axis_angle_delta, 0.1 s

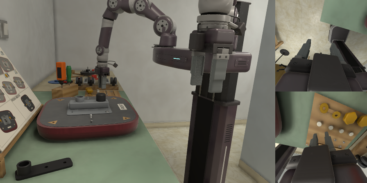R 325 -460 881, 1 1 -100, 28 -96 -1, 26. L 298 406 1069, 0 -1 -100, -14 -99 1, 68. Base. Camera 641 777 1156, -40 -89 -23, -91 40 4

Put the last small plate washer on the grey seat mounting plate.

right position: -4.0 -5.3 -0.7; rotation: -0.02 0.04 -1.00 12.0
left position: 0.0 0.0 0.0; rotation: 0.99 0.16 0.01 0.1
base: 0.0 0.0 0.0
